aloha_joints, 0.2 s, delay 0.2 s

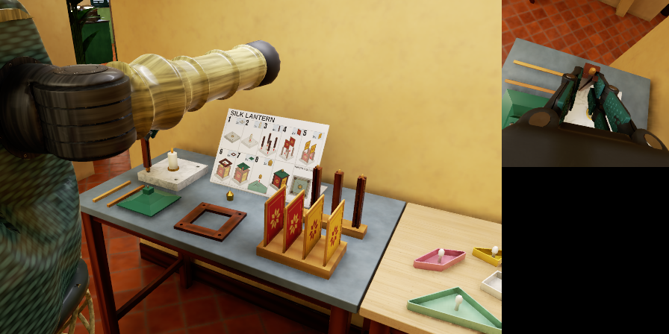R joints 91 24 71 78 111 37 -27, 910 74 204, 21 56 -80, 94 -34 0, 21. Torso joints 775. Base. Camera -474 -565 718, 90 16 -41, 17 -98 0
[1.581, 0.416, 1.242, 1.359, 1.939, 0.653, -0.476, 0.19, 0.775, 0.000, 0.000, 0.000]

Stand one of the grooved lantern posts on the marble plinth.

[1.575, 0.414, 1.242, 1.355, 1.939, 0.651, -0.480, 0.00, 0.775, 0.000, 0.000, 0.000]
